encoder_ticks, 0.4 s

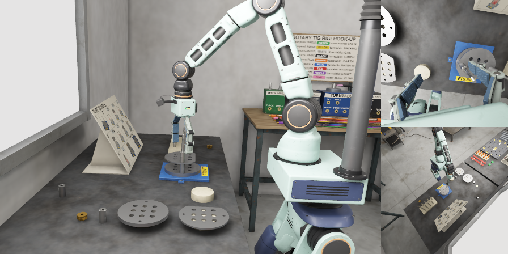R joints 27 17 7 118 -4 45 -41, 411 -148 1006, 0 -1 -100, 39 -92 1, 130. Torso joints 398. Base. Camera 372 1029 1360, 1 -97 -23, -100 -2 4
2357,2238,2130,3392,2006,2564,1584,130,398,0,0,2048

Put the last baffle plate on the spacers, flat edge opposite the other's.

2229,2230,2143,3481,2001,2485,1823,138,398,0,0,2048
